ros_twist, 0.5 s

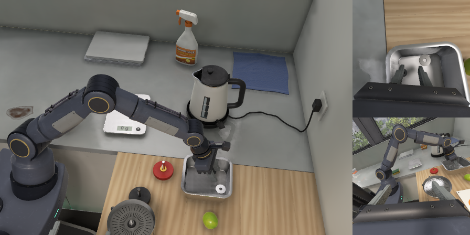R 408 -81 1193, -25 89 -38, 95 17 -25, 110. L 681 331 932, 43 -1 -90, -3 -100 0, 37. Camera 682 -325 1992, -15 63 -76, 96 27 3

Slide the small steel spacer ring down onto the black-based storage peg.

right_twist: {linear: {x: 0.000, y: 0.000, z: 0.000}, angular: {x: 0.00, y: 0.00, z: 0.00}}
right_gripper: {position: 0.110}
left_twist: {linear: {x: -0.001, y: -0.026, z: -0.018}, angular: {x: 0.00, y: 0.00, z: 0.00}}
left_gripper: {position: 0.037}
